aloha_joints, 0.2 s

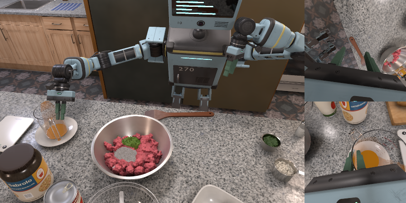R joints 102 63 -46 62 -103 71 -19, 658 -594 123, 65 5 -75, 16 -98 8, 10. L joints 149 44 -76 122 -64 97 -36, 376 148 252, 23 -14 -96, 84 -48 27, 58. Torso joints 388. Camera 1286 -37 798, -76 -15 -64, -18 98 -2
[2.604, 0.775, -1.321, 2.126, -1.114, 1.696, -0.633, 0.53, 1.772, 1.097, -0.809, 1.087, -1.800, 1.236, -0.323, 0.09, 0.388]

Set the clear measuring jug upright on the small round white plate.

[2.604, 0.776, -1.321, 2.127, -1.115, 1.696, -0.633, 0.53, 1.757, 1.101, -0.809, 1.097, -1.799, 1.221, -0.319, 0.00, 0.388]
